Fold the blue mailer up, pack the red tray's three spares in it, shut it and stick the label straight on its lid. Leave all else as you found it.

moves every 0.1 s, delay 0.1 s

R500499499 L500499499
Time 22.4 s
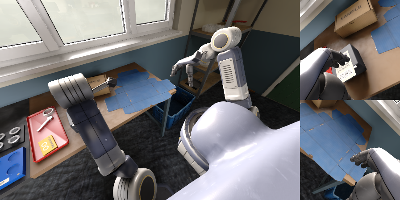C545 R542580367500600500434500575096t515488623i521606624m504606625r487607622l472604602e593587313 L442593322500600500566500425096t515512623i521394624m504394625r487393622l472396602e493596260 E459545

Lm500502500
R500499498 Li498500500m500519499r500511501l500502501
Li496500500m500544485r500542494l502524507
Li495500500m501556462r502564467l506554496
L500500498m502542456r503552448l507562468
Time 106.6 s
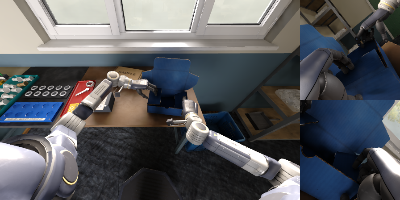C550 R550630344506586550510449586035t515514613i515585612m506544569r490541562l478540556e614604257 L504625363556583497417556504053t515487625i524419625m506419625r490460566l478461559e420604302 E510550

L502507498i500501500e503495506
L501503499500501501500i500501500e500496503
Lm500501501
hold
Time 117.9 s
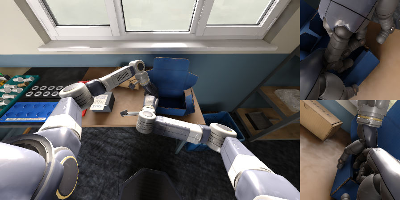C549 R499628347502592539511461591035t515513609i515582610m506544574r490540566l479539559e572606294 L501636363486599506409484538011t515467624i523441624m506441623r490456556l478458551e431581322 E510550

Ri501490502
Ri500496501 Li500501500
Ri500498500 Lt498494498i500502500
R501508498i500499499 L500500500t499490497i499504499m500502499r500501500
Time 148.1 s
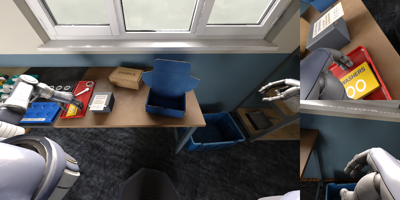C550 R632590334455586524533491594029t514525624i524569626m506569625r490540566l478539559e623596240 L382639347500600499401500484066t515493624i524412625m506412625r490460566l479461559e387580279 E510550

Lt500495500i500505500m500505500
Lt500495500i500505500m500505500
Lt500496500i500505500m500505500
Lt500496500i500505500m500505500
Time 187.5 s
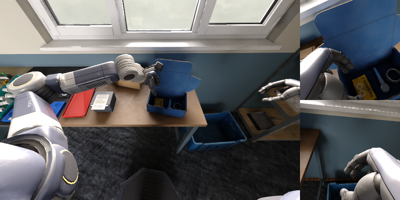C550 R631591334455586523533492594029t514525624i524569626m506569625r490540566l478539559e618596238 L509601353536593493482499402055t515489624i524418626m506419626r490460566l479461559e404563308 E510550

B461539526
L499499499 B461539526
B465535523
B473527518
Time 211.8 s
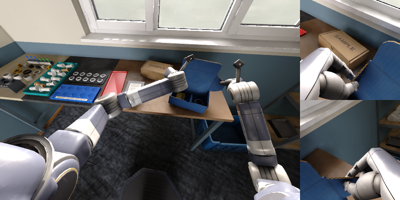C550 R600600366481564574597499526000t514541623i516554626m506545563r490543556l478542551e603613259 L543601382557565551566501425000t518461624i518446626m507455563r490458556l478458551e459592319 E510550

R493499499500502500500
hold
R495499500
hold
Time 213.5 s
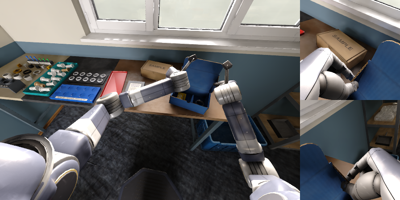C550 R592601363491564576599499513000t518539624i516553626m506545563r490543556l478542551e598615264 L545601383557564550565501424000t517461624i516445626m507455563r490457556l478458551e461591319 E510550

R487499504500500501500e500495509 L505499497
R487499505 L505499497500501499500t496485495
R489499504 L505499496
R490499504t497514495i504480491
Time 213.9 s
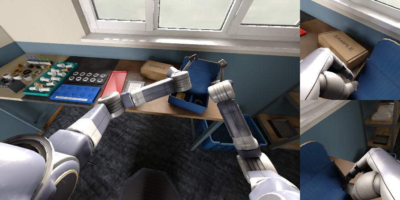C550 R589601364493565576599500510000t519539624i516555626m507545563r490543556l478542551e598613267 L545601383556564552567501426000t518461624i516444627m507455563r490457556l478458551e462591319 E510550

R491499503
Lt495487494
Rt496512495
hold
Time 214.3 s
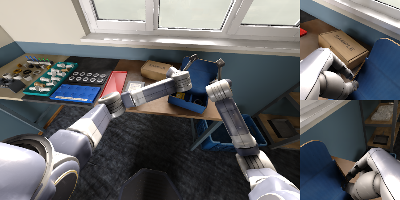C550 R589601365493565576600499510000t519540624i516556626m507545563r490543556l478542551e597613268 L545601383556564552567501426000t518460624i516443627m507455563r490457556l478458551e462591319 E510550

hold
R492500499501498500500t495512496i504478491 L504500494500504499500
R491502496 L503502491t494487495i505525490
R489506492501499501500 L501506488500505499500
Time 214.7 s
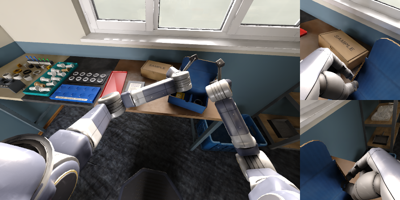C550 R588601364493565576600499509000t518539624i516556626m507545563r490543556l478542551e597614267 L545602382557564552567501426000t517461624i516443627m507455563r490457556l478458551e462592318 E510550

R489508490 L500508486500505499500
R489510489t495513495 L500510485500505499500
R489511489500497500500 L500511485500505499500
R490513490 L500513486499505499500
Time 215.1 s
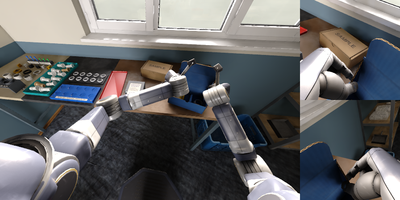C550 R586604360494564577600499508000t516539624i516556626m507545563r490543556l478542551e595618263 L544605378558564550565501424000t515462624i516443627m507455563r490457556l478458551e458596317 E510550

R490514491499496501500e497508486 L500514487499505500500
R491515492499496501500 L500515488499505500500
R492516493500496501500 L500516489499506500500e489508496
R492517493500496501500 L500517491499507500500e487508496
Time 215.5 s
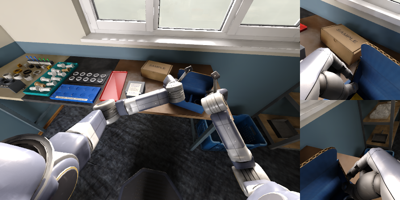C550 R584610356492564576599499511000t515538624i516556626m507545563r490543556l478542551e593622257 L542610374560564548562501421000t515463625i516443627m507455563r490457556l478458551e454600315 E510550

R493517494499496501500 L500516492499507500500e488508494
R493517496499495501500 L500517493499506499500e489509493
R494517496 L500517493500505499500
R497516496500496500500 L497516496500505500500t496483494
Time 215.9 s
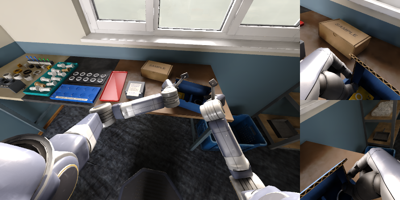C550 R583616353489564576599499514000t515537625i517556626m507545563r490543556l478542551e589626249 L541617372563564544557501418000t515463625i516444627m507455563r490457556l478458551e450604312 E510550

R499514497500495500500 L495513498499505500500
R500510497 L494509500499504500500
R499506498499497501500 L495505500
L497502500500503500500
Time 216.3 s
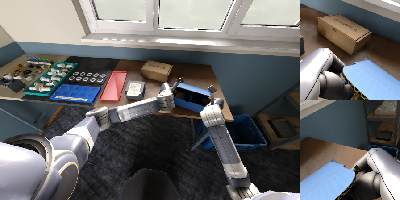C550 R584621352487564576598499518000t515536625i517554626m507545563r490543556l478542551e586628244 L538621371565564542554501416000t514464625i516446626m507455563r490457556l478458551e446606310 E510550

R498502500
hold
L501501498
Rt498513496i502484494 Lt499486495i503517493
Rt500504499i501495498 L501501498499501500500t499495498i501506498
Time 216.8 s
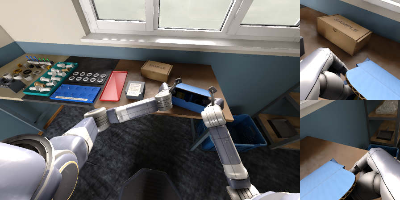C550 R584621352486564575598499518000t515536625i516554626m507545563r490543556l478542551e586628244 L538621372565564541553501415000t513464625i516446626m507455563r490457556l478458551e445606309 E510550

Rt500499500i500501500 Lt500501500i500499500
Rt500498500i500502500 Lt500502500i500498500
R499501499500499500500t499497500i500503500 Lt500503500i500497500
Rt499496500i500504500 Lt499504500i499497500
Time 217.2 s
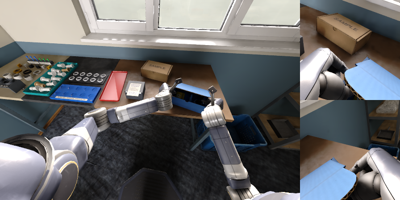C550 R583621352485564575598500519003t516534625i516557626m507545563r490543556l478542551e586628243 L538622371565564540552500415003t514467625i516443627m507455563r490457556l478458551e445606309 E510550

Rt499495499i499507499m500499505r500499502l500498504 Lt500507500i499492499m500502503r500501504l500501504
Rt500498499m500499504r500498506l500499503 Lt501502500i499494499m500501504r500501503l500501503
Rt500500499i499503499m500499508r500499504l501498506 Lt501499499i500496499m500501508r500502507l501502506
Rt500501500r500499503 Li500500499r500501504l500501503
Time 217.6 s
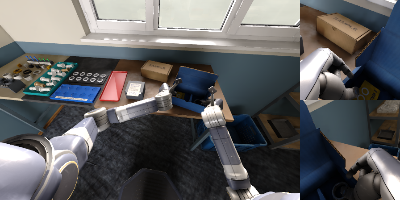C550 R583622352485564575598500520008t515530624i515564625m507543569r490541561l478540556e586628243 L538622371565564540552500415008t514470625i515436625m507457569r490459561l478460555e445606309 E510550

Ri500499500m500501504r500498504l500500503 Li500501500m500500503l500500503
R501498498m500500502l500500502 L497497500m500500502r500500502l500500502
R501496495m500500502r500499503l500500502 L495495499m500500502r500500502
R500495489500499500500e499501493 L492495493r500500502
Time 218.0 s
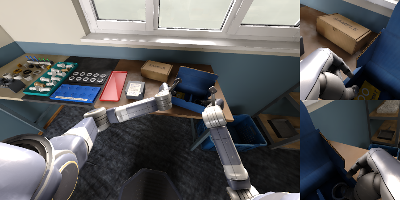C550 R584621350485564575598500520007t515531624i515563625m507543573r490539565l478539559e586628243 L537621371566564540552500415007t515469624i515437626m507457572r490459564l478460558e444606309 E510550

R497495483500497500500m500500502r500501501 L489496487m499500502r500500502l501500501e490502497
R497496480500495500500r500501501 L487496484l501500501e488503495
R498497480500493500500 L486496485m500500502e488505493
R501498481500490500500 L485497487e488505492
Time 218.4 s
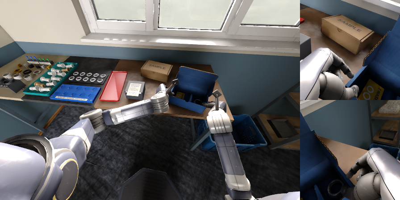C550 R583619343480564574596500527007t515531624i515563625m507543574r490540566l478539559e580631234 L532619365566564540552500415007t515469624i515437626m506457574r490459565l479460559e439608307 E510550

R504497483500488500500 L484498490e486504492
R508496484500487500500 L483497494
R512496486500486500500 L483494496502502502500
R512497493499486499500 L488485494506508506500
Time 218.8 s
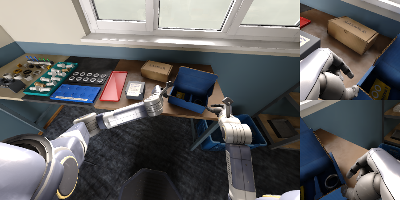C550 R586618337466564569589500545007t515531624i515563625m507543574r490540566l478539559e579631224 L525618362565564540551502414007t515469624i515437625m507457575r490459565l479460559e433610303 E510550

R509498500497487497500 L493475490511514511500e480484507
R507498506497489497500 L497468487514518515500e479474513
R506498510497490497500 L501465486516520517500e481469515
R505498511496489496500 L507465486516519517500e489468517
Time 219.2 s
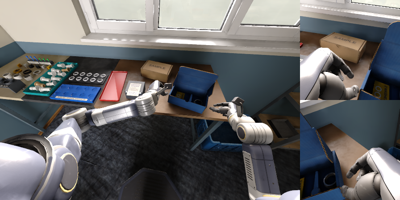C550 R589618339457570557579498562007t515531624i515563625m507543574r490540566l478539559e595624225 L524604357560571537521531407007t515469624i515437625m507457575r490459565l479460559e424600308 E510550

R506498511496489496500 L512467487516516516500e498466520
R506498511497490497500 L520470489516513514500
R506498511497490497500 L526473491515510512500
R506498510497489496500 L532476493515506511500e533477521
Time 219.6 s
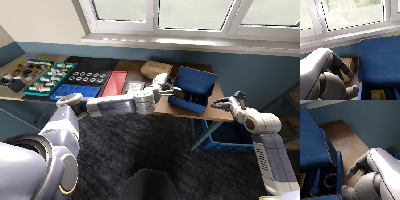C550 R591617344453574547569498572007t515531624i515563625m507543574r490540566l478539559e607615230 L532593353552574543498551414007t515469624i515437625m507457575r490459565l479460559e428587316 E510550

R506497510497489496500 L536478494515504510500e539476520
R505498511496490496500 L539479494515504509500e542477516
R505498511496490496500 L539479494515503509500e541478513
R505498510497490496500 L537480494515503509500e543479508
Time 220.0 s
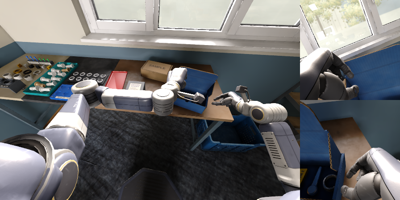C550 R593617348451580535556499583007t515531624i515563625m507543574r490540566l478539559e615607236 L548584352544570556484567428007t515469624i515437625m507457575r490459565l479460559e445576324 E510550

R504498510497490497500 L535480494514503508500e538480505
R503497508498492497500 L527484495511502506500e530484502
R502497505499495498500 L517489497507501504500
R500498502499498499500 L507495498503501502500
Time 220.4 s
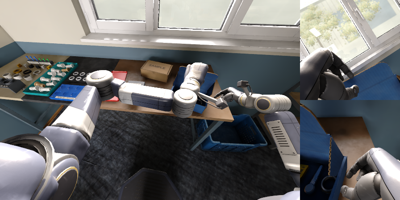C550 R595616352450583526546500589007t515531624i515563625m507543574r490540566l478539559e619601241 L561576351538565566474576441007t515469624i515437625m507457575r490459565l479460559e458569326 E510550

L501498499
hold
hold
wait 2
R499500499
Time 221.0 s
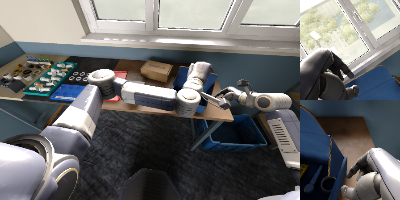C550 R595616352450583525546500589007t515531624i515563625m507543574r490540566l478539559e619600241 L561576351539565566474576441007t515469624i515437625m507457575r490459565l479460559e459569326 E510550

hold
R499500499
hold
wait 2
Rt500491500i499509500 L501499503498500501500t501506500i500494500
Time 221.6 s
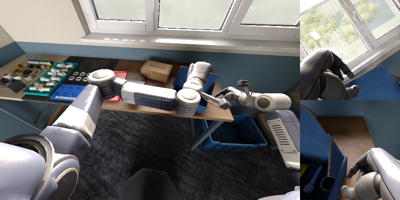C550 R595617352450583526546500589007t515531624i515563625m507543574r490540566l478539559e619601241 L561576351539565565474576440007t515469624i515437625m507457575r490459565l479460559e459569326 E510550

R498499499t500483500i499517500 L504499509496500502500
R497500500t500477500i500523500 L507499516492500504500t500505500i500495500
R496500500 L510500520490500505500e508491500
R495500500 L509502518491500504500e507492500
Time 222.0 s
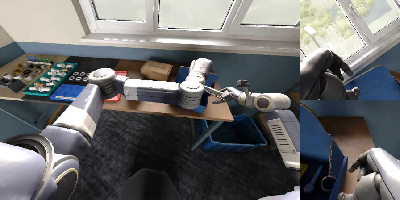C550 R594617352451583526546500589041t515508625i515586625m507543574r490540566l478539559e619601241 L565577358534575557469566432015t515474624i515432626m507457575r490459565l479460559e461567326 E510550

R495500500i500503500 L507506514494500502500e504496500
R495500500 L506508511e505503499
R495500500 L504509508e503505499
R496501500 L502509506
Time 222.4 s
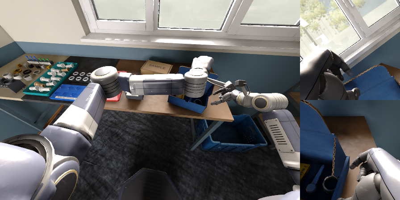C550 R593617352450583526546500589044t515506624i515587625m507543574r490540566l478539559e619601242 L567581362533577554469563429015t515474624i515432626m507457575r490459565l479460559e463567325 E510550

R496501500 L502507504
R497500500 L501504502500500500500
R497499500
hold
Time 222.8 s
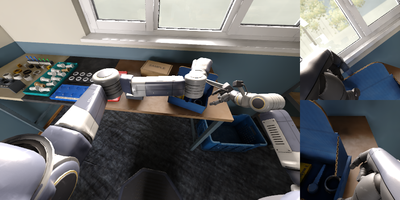C550 R592618353450583526546500589044t515506624i515587625m507543574r490540566l478539559e619602242 L568583364533577554468563429015t515474624i515432626m507457575r490459565l479460559e464568325 E510550

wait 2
Lt500495500i500505500
hold
Li500505500
Lt500496500i500506500
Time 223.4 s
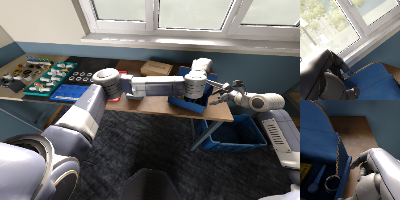C550 R592618353450583526546500589044t515506624i515587625m507543574r490540566l478539559e619602242 L568583364533577554468563429009t515471624i515436626m507457575r490459565l479460559e464568325 E510550

Li500505500
Lt500497500i501506500
Lt500497500i501506500
Lt500496500i501506500
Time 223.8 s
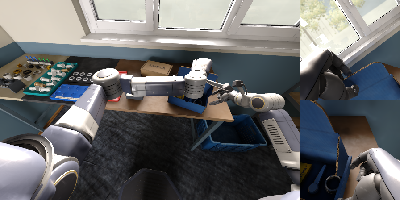C550 R592618353450583526546500589044t515506624i515587625m507543574r490540566l478539559e619602242 L568583364533577554468563429002t515467624i516442626m507457575r490459565l479460559e464568325 E510550

Lt500496500i500501499
Lt500496500
Lt500496500
Lt500496500i500499500
